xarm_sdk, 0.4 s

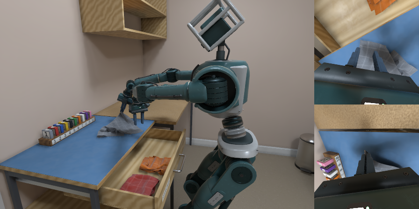R 688 -275 880, 39 -1 -92, -90 -20 -38, 2. L 494 -113 863, 1 1 -100, 67 74 1, 38. Base. Camera 56 956 1303, 27 -92 -27, -96 -28 -2
right.set_servo_cartesian([688.0, -274.7, 880.2, -157.7, -4.7, -79.6])
right.set_gripper_position(19)
left.set_servo_cartesian([494.1, -113.0, 863.0, 179.3, 0.2, 137.8])
left.set_gripper_position(291)
base.move(0.0, 0.0, 0.0)

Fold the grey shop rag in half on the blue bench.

right.set_servo_cartesian([688.1, -274.6, 880.0, -157.7, -4.7, -79.6])
right.set_gripper_position(0)
left.set_servo_cartesian([490.6, -120.7, 825.2, 179.3, 0.2, 139.8])
base.move(0.0, 0.1, 0.0)
